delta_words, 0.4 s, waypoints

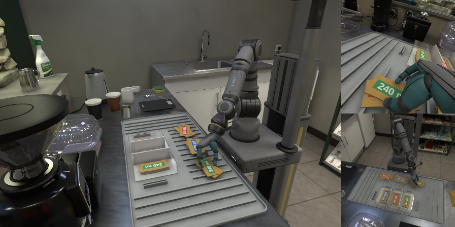R 121 482 631, 10 87 -49, -98 1 -18, 22, tips 13 15 104, 13 63 105, 5 37 55. Base. Camera 509, -1 40 92, 100 3 0

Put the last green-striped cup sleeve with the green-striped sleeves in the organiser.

R left 1 up 13 tipaway 0 close 15t500504500i500497500m500501500 B500500500
